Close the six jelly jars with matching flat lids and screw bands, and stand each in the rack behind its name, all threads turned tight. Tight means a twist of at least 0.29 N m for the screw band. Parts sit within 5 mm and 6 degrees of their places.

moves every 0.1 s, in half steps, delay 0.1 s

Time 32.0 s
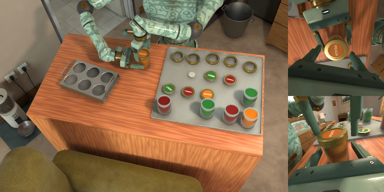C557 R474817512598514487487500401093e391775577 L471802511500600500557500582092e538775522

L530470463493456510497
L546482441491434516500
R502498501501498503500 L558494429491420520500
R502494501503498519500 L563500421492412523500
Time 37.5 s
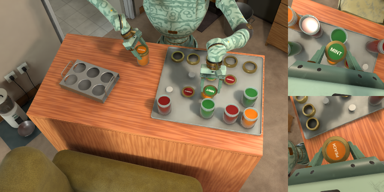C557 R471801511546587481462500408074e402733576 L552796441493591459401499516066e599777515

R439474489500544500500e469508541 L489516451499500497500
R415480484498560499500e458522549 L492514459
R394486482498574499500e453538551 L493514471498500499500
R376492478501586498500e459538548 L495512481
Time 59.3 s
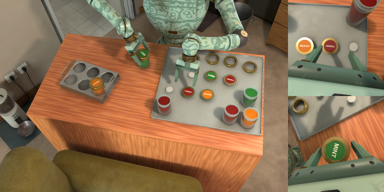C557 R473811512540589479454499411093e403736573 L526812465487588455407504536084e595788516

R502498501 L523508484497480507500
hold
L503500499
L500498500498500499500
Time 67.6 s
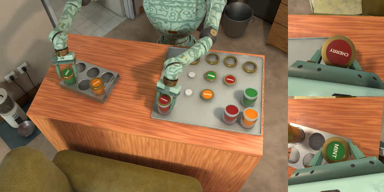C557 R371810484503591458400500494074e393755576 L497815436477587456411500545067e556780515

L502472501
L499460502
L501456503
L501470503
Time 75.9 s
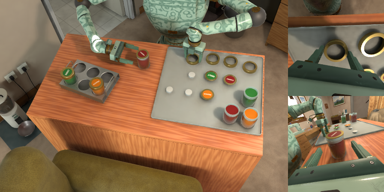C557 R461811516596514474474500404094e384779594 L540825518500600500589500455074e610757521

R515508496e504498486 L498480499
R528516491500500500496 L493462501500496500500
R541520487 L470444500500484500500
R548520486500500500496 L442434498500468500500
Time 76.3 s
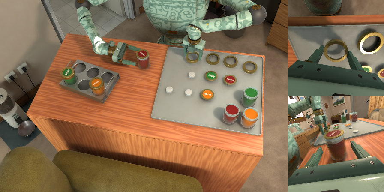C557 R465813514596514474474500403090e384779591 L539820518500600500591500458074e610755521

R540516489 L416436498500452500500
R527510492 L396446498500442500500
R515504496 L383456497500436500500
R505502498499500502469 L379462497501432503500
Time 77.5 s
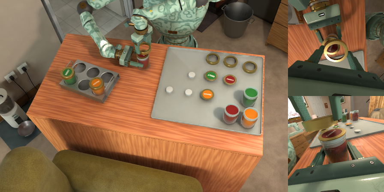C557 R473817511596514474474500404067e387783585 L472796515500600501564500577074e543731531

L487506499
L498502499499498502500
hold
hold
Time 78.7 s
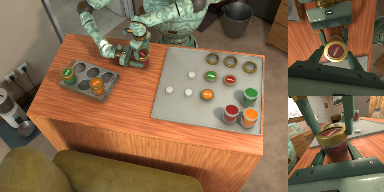C557 R473817512596514474474500403067e387783585 L471803511500600500562500578074e540737529

R500498500500498500500 L503504499500580500500e509538475
R500498500500496500500 L503504499500598500500
L503504497500606500500
R501498503500498500500 L503504497500608500500
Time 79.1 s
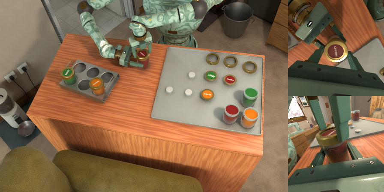C557 R473817511596514476476500403067e388783585 L471803511500600500596500527074e541743525

L503504497499608502500
R501498503500496500500 L503504497499608502500
L502504496499606502500
L502504496499608502500
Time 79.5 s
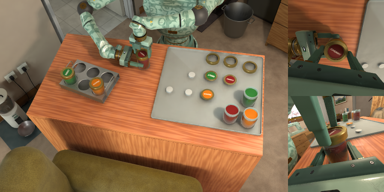C557 R473817511596514477477500403067e388783584 L471804511500600500586500449074e542751522

R501498503498496499500 L502504496499608502500
L502504496499608502500
L502504496499608502500
R500498504498496499500 L502504496499608502500
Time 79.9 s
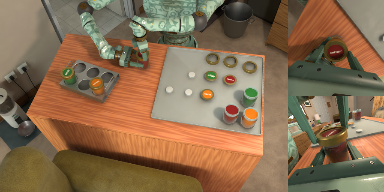C557 R473817511597514479478501402067e388783583 L471804511500600500523500403074e542759520

L500504496500608500500
R501498503499496502500 L502504496500608500500
L501504498499606502500
R503498503497496501500 L501504498499608502500
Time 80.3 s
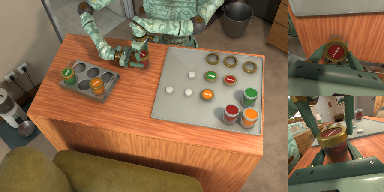C557 R473817511597514481480501402067e389783583 L471804511500600500445500416074e540766520

L500504500500608500500
L501504498500606500500e494518504
R503498503499496502500 L500504500499606502500e497506501
L500504500499608502500e500504500
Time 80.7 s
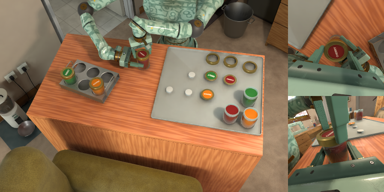C557 R473817511597514482481500402067e389783582 L471804511500600500402500482074e539771521

R502498505500496500500 L500504500499608502500e497506501
L499504502499608502500e500506500
R502498505500496500500 L501504503498610504500e501508498
L501504503500608504500e503506497
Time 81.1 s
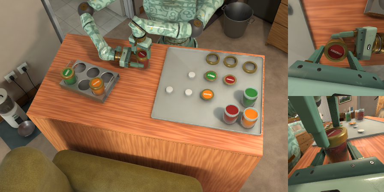C557 R473817511598514483483500401067e389782582 L471804511501600500419501558074e538771521

R503498503500496500500 L501504503501608503500e505504498
L501504503501608503500e503504499
R500498504501496498500 L501504503501608503500e503510499
R500498504500494500500 L503502503501606503500e503512499
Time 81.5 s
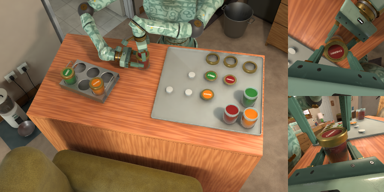C557 R473817512598514485485500401067e389782581 L471804511500600499486501599074e539771521

R501498503 L504502502502590501500
L504502502503574499500
R501498503498498499500 L504502502503554499500
L504502502502538501500
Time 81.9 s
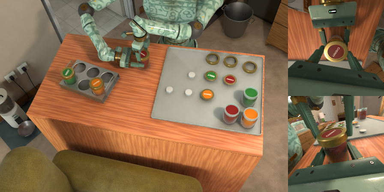C557 R473817512598514487487501401067e390782580 L471804511500600499546501589074e538774521

L504502500503520499500
L502502501501510498500
L502502501
hold
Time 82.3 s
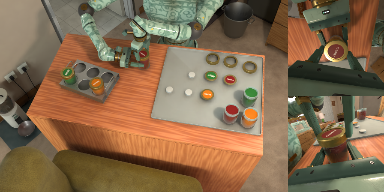C557 R473817512598514486486500401067e390782580 L471804511500600500556500583074e538775522

R501498503500496500526 L502502501501504498518
hold
L502500501500504500500
hold
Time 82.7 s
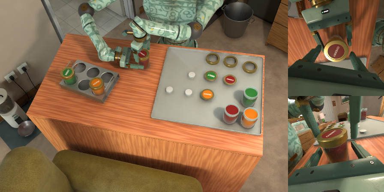C557 R473817512598514487487500401093e390782580 L471805511500600500557500582092e538775522

L501496503
R500500500 L499480502
L504466500500496500500
L533468490496480505500
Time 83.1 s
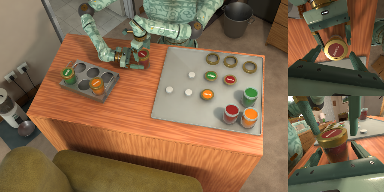C557 R473817512598514488488500401093e390782580 L471802511500600500557500582092e538774522

L565478481494460508500
L595494472493444512500
R502498501499500502500 L610506470490434513497
R500496500501502513500 L618514467490428513500
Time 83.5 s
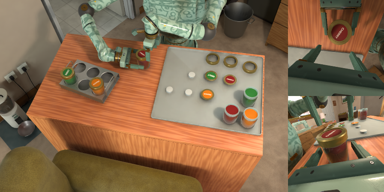C557 R473817512598514488488500401093e390782580 L487799507493600493527508596091e553771515

R502492501503504528500 L620518466491426516500
R502488501507506544500e495418496 L625520465489424515500
R502484501511510559500 L627518464489426515500
R500482500514520567500 L627518464488426517500e624516526
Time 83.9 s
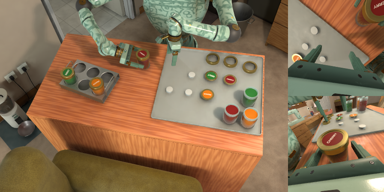C557 R473815512591539486484500401093e389773580 L512803499489597480472516595089e583774512

R498482499518528569500e540354485 L624518467488428517497
R495482498519532561500e549374482 L624518467486430516500
R495484498518534549500e554402482 L625518464486430516500
R496488498513530534500e546430485 L627518464484428517500
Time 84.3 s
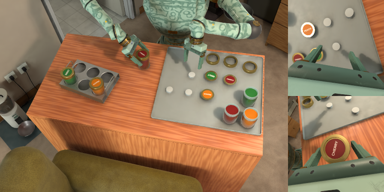C557 R473812511559578478464501407093e396744576 L539807491490593465425517564086e610777520

R497494501510522522500e531460490 L629520465484428517500
R499496502506512511500 L626516466484432517500
L621516468482436516500
L605514474484444512497
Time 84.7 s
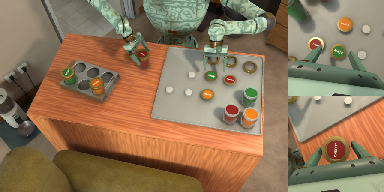C557 R472811511544587476451500413093e403734574 L567811484500587451402509516086e630780534

L585510481486454511497
L559506485490468507500
L539504491494480504500
L519502495495490502500
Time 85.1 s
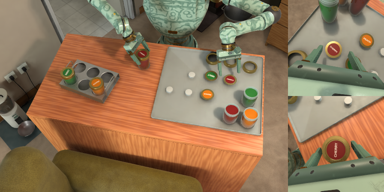C557 R472811511544587476451500413093e403734574 L583813479509583445401501484083e640779545

hold
hold
hold
hold
Re496508498 L498510499
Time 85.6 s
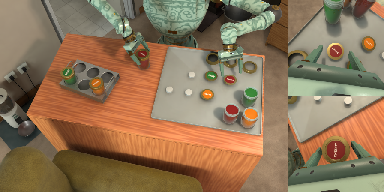C557 R472811511544587476452500413093e403734574 L585814479510582443402500482083e641779547

L498522499
L499534497
Re498506499 L500538496
R500500500 L500532496500500500500
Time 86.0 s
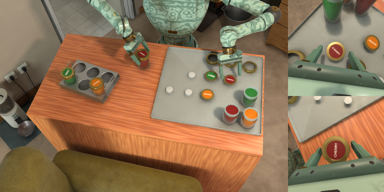C557 R472811511544587476452500413093e402735574 L585819478510582443402500482083e640780547

R499500497e494510499 L499526497
Re496508498 L500514500
R500498500500500500471 L499506502500500500478
R499500502
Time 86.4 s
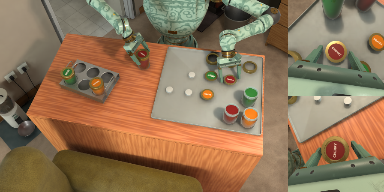C557 R472811511544586476452500413093e402736574 L585824478511582444402500482083e640782546

hold
hold
hold
hold
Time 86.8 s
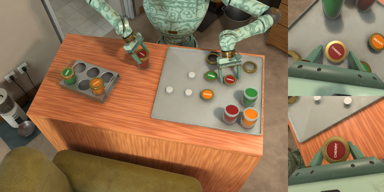C557 R472811511544586475452500412074e402736574 L585824478511582444402500482069e640782546

hold
hold
R499498502 L500496500500500500493
R499486502 L501480498500500500504
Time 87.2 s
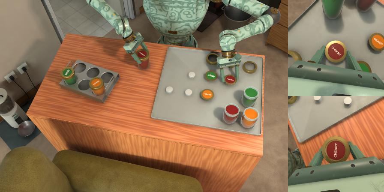C557 R472811511544586475452500412074e402736574 L585824478511582444402500482065e640782546

R499472502 L497460492500498500500
R502460501 L491440472500494500500
R502458501 L482430446500492500500
R500472500 L473432422500488500500
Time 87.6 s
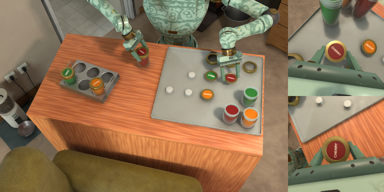C557 R472805511544587476452500413074e401735575 L583814473512582444402500479065e638781543

L469440407500484500500
L465446395500484500500
L463452392498484499500
L465460401498484499500
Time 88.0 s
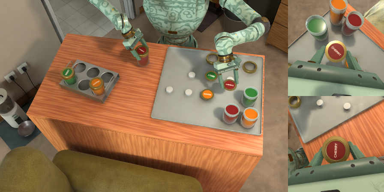C557 R472803511544587476451500413074e401734576 L576802452518583447405500468065e622779527

L472468420496486498500
L481476444496490498500
L488484462498494499500
L495492482
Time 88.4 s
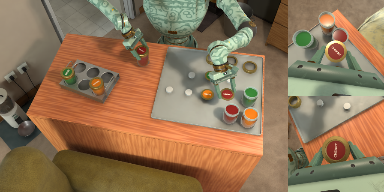C557 R472803511544587476452500413074e401734576 L571795436523582448409500460065e603775516

hold
hold
hold
L502500501
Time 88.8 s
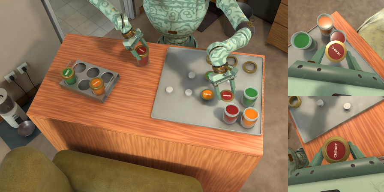C557 R472803511544587476452500413074e401734576 L570794434524582448409500459065e600774515

R496490500500502500500 L504502491
R490476498 L511508476
R473470492500506500500 L515512465
R450470484500510500500 L517516457
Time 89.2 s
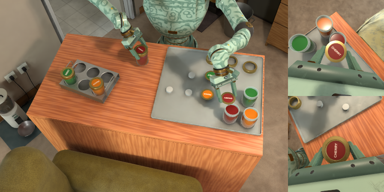C557 R470801510543587475450500413074e401734577 L572796430524582448409500459065e599774515

R425476478498516499500e471522526 L516516459
R404482471498520499500 L512516468
R391490465500522500500 L510512478
R385496462500524500500e473534521 L507510488
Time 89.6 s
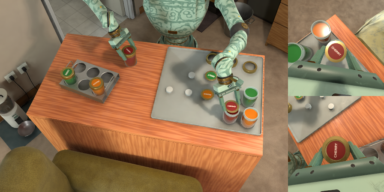C557 R452797504540586470440500420074e395737583 L575800422523582448409500459065e593774514

R380500460500526500500 L505508493
R377500461500526500500
R381500458499526502500 L502500501500500500513
R382500455499526502500
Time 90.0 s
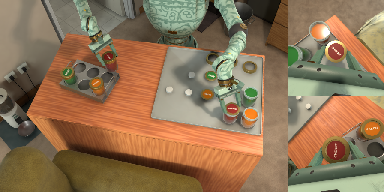C557 R426797495534587463426501433074e391743587 L576801421523582448409500459065e592774513

R386500447499524502500
R392500442499524502500
R410498442497522501500
R429496447497518501500
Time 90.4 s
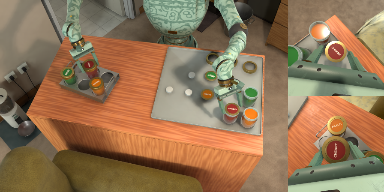C557 R402798484526587458415500447074e392747581 L576801420523582448409500459078e592774513

R450496454499514502500
R470496463499510502500
R486496478
R495496491
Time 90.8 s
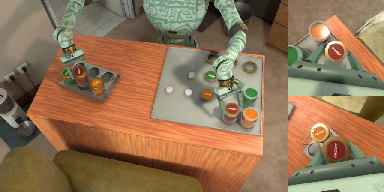C557 R392798475522587456411500455074e398750570 L576801420523582448409500459078e592774513

hold
hold
hold
hold
R503506503 L502512501
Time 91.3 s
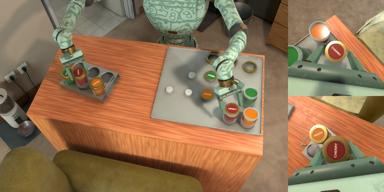C557 R392798474522587455411500455074e399751569 L576801420523582448409500459078e592774513

R502516505 L502528501
R502524505 L502542501
R501526503 L504550502
R501528503 L504546500
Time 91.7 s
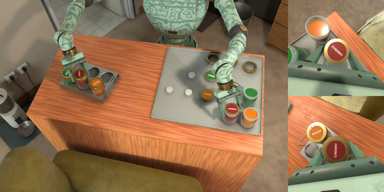C557 R392803474522587455411499455074e398752569 L576808420523582448409500459078e592777513

R501530503 L504538500
R501524503 L502520501
R501514503 L501508503
R500504504
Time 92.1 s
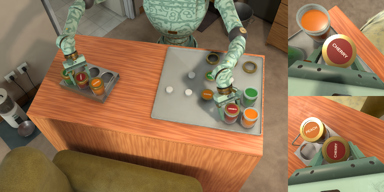C557 R392810474522587455411500455074e397755569 L576816420523582448409500459078e593781514

hold
hold
R499498502501502498500 L499498502500500500478
hold
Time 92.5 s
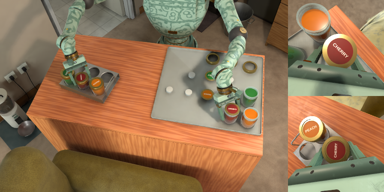C557 R392810474522587455411500455074e397756570 L576816420523582448409500459076e593781514

R501498503500500500500
L502496501
L502494501
L502484501
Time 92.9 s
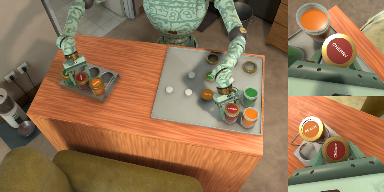C557 R392810474522587455410500456074e397756570 L576816420523582448409500459068e592781514

L502470501
L499460502498500499500
L498458504
L498470504e501482498
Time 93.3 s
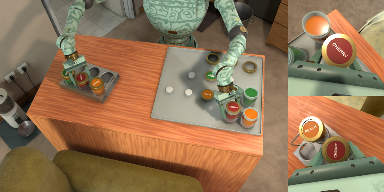C557 R392810474522587455410500456074e397756570 L576810420524582448409500459068e592779514

Le502490501
hold
hold
R502500501500500500510 L484496506500504500500
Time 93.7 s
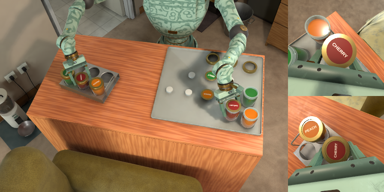C557 R392810474522587455410500456074e397756570 L576808420524582448409500459068e592777514

R502500501500500500509 L466494513500508500500
L444494523498514499500
L427494536498520499500
L409494552499526502500
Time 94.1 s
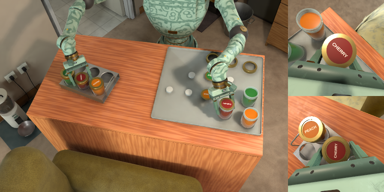C557 R392810474522587455410500456083e397756569 L567808423520582446406500467068e593778514

L396494563501530503500e507510503
L391496574500532500500e505508502
R499494502 L392494581500534500500
R498480504e504484502 L395494589499534502500
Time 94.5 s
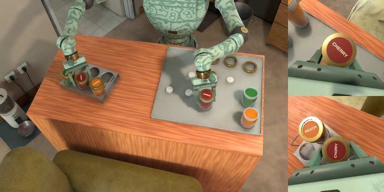C557 R392810474522587455410500456083e397756569 L545808438507582443401501489068e594781515

R501462503 L400494593501534503500
R501438503 L400494598502534501500
R506422507500496500500 L400494598500534500500
R529426524497480497500 L402496599500534500500
